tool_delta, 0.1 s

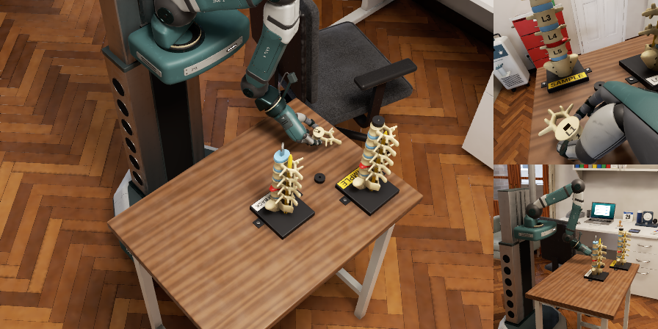R 203 1380 1216, 72 64 27, 18 21 -96, 20, tips 16 22 124, 14 69 125, 7 44 64. Base. Camera 2183, 0 78 63, 100 0 0

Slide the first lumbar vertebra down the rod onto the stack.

R533521465499485501485t501520495i503482495m500501498 B500500500
